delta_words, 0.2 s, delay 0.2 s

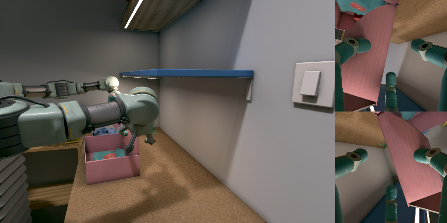R -102 196 720, -16 51 85, -68 -68 28, 73, tips 0 -45 146, 38 22 146, -38 22 146. L -240 199 1078, 40 61 -68, 40 55 73, 65, tips 0 40 146, 35 -21 146, -35 -21 147. Base. Camera 385, 0 17 99, 100 -1 0

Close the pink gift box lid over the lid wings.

R left 4 up 1 away 11 close 2t500501500i500500500m500499500 L right 1 up 2 near 6 tipnear 2 ccw 1 tipleft 1 open 2t500500500i501500500m499500499 B500500500
